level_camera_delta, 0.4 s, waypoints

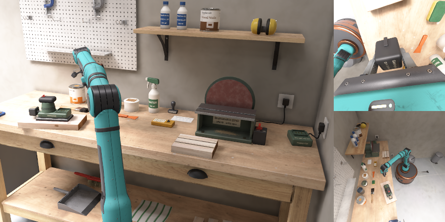R -382 509 1626, 24 97 -2, 7 0 100, 57. Camera 698, 1 34 94, 100 -2 0

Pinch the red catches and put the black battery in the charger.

R617492476500502497490
